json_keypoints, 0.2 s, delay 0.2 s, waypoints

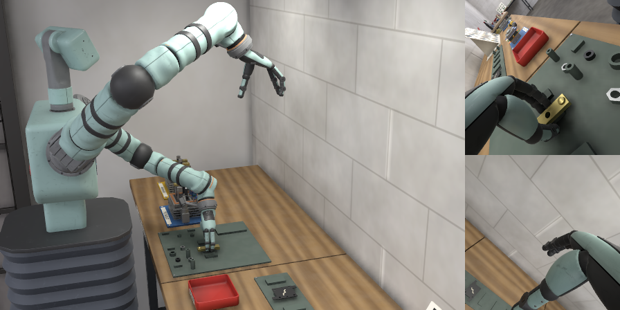R 484 -284 1464, 0 0 -100, 100 0 0, 81, tips 13 -10 103, 18 89 104, 3 90 105. L 397 41 905, -1 0 -100, -2 100 0, 25, tips 12 -20 104, 20 -58 106, 6 -59 105. Base. Camera 85 -1640 1756, 22 93 -30, 97 -24 -3
{"right": {"points": [484.3, -284.1, 1584.3, 434.1, -283.9, 1464.3, 534.7, -284.0, 1464.4], "thumb": [12.6, -10.3, 103.3], "index": [17.8, 89.0, 104.3], "middle": [3.4, 89.6, 105.3]}, "left": {"points": [397.3, 41.2, 1024.9, 396.0, 63.4, 904.8, 397.0, 18.0, 905.0], "thumb": [12.1, -20.5, 104.3], "index": [20.2, -58.3, 105.7], "middle": [5.8, -58.5, 105.2]}, "base": [0.0, 0.0, 0.000]}

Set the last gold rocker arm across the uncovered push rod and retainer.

{"right": {"points": [484.7, -283.7, 1584.3, 434.2, -283.6, 1464.4, 534.8, -283.6, 1464.3]}, "left": {"points": [397.3, 41.3, 1025.2, 396.2, 56.8, 905.1, 396.9, 24.8, 905.3], "thumb": [12.6, -26.6, 104.3], "index": [20.3, -48.5, 104.8], "middle": [5.8, -51.2, 105.2]}, "base": [-0.9, -0.2, 0.001]}
